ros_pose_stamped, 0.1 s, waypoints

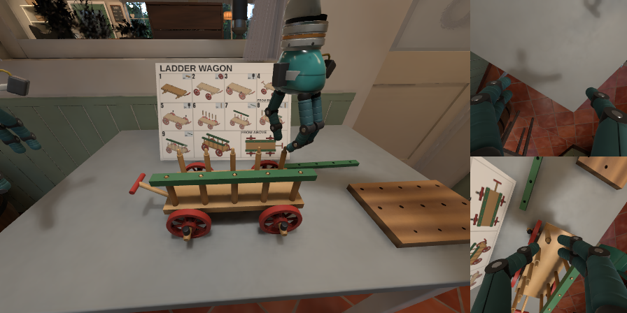R 467 -122 898, -3 -4 -100, -88 -47 4, 28, tips 0 -23 146, 12 22 147, -12 22 147. L 439 379 882, 1 0 -100, -85 -53 0, 118, tips 0 69 145, 12 -67 147, -12 -67 147. Base. Head -3 36. Camera 196 -5 1051, 81 -4 -58, -5 -100 0
right_pose: {position: {x: 0.4674, y: -0.1221, z: 0.8983}, orientation: {x: 0.858, y: -0.513, z: -0.001, w: 0.025}}
right_gripper: {position: 0.0282}
right_thumb: {thumb_x: 0.0000, thumb_y: -0.0234, thumb_z: 0.1458}
right_index: {index_x: 0.0115, index_y: 0.0218, index_z: 0.1472}
right_middle: {middle_x: -0.0115, middle_y: 0.0220, middle_z: 0.1470}
left_pose: {position: {x: 0.4387, y: 0.3793, z: 0.8818}, orientation: {x: -0.876, y: 0.483, z: -0.004, w: 0.000}}
left_gripper: {position: 0.1183}
left_thumb: {thumb_x: 0.0000, thumb_y: 0.0687, thumb_z: 0.1454}
left_index: {index_x: 0.0115, index_y: -0.0667, index_z: 0.1467}
left_middle: {middle_x: -0.0115, middle_y: -0.0668, middle_z: 0.1466}
base: {forward: 0.0000, left: 0.0000, turn_left: 0.000}
head: {pan: -0.051, tilt: 0.620}

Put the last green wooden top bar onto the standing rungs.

right_pose: {position: {x: 0.4756, y: -0.1357, z: 0.9018}, orientation: {x: 0.844, y: -0.536, z: 0.001, w: 0.023}}
right_gripper: {position: 0.0317}
right_thumb: {thumb_x: 0.0000, thumb_y: -0.0250, thumb_z: 0.1457}
right_index: {index_x: 0.0115, index_y: 0.0236, index_z: 0.1471}
right_middle: {middle_x: -0.0115, middle_y: 0.0243, middle_z: 0.1470}
left_pose: {position: {x: 0.4389, y: 0.3783, z: 0.8811}, orientation: {x: -0.876, y: 0.483, z: -0.004, w: 0.000}}
left_gripper: {position: 0.1176}
left_thumb: {thumb_x: 0.0000, thumb_y: 0.0683, thumb_z: 0.1454}
left_index: {index_x: 0.0115, index_y: -0.0665, index_z: 0.1467}
left_middle: {middle_x: -0.0115, middle_y: -0.0666, middle_z: 0.1467}
base: {forward: -0.0003, left: -0.0003, turn_left: 0.000}
head: {pan: -0.053, tilt: 0.619}
